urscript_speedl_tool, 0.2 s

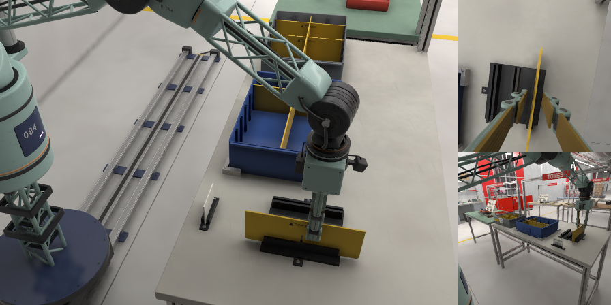R 194 878 758, 0 100 0, -24 0 -97, 40. Camera 985, -1 65 76, 100 1 0

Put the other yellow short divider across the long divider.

speedl(in_tool([0.000, 0.001, -0.001, 0.01, -0.02, 0.00]), a=5)
rq_move(255)
